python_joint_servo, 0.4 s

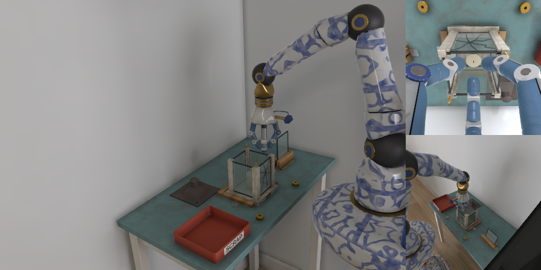R joints 40 16 44 114 -14 55 -49, 448 -10 204, 0 1 -100, 50 87 0, 24, tips 0 -20 146, 17 10 147, -17 10 147. Torso joints 538. Base. Camera -167 1001 773, 61 -69 -40, -77 -64 -7
arm.servo_j([0.695, 0.287, 0.769, 1.994, -0.237, 0.956, -0.859])
arm.gripper.move(0.024)
arm.move_thumb(0.000, -0.020, 0.146)
arm.move_index(0.017, 0.010, 0.147)
arm.move_middle(-0.017, 0.010, 0.147)
torso.move(0.538)
base.move(0.000, 0.000, 0.000)

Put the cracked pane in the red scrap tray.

arm.servo_j([0.632, 0.382, 0.709, 2.065, -0.335, 0.811, -0.776])
arm.move_thumb(0.000, -0.020, 0.147)
arm.move_index(0.018, 0.010, 0.147)
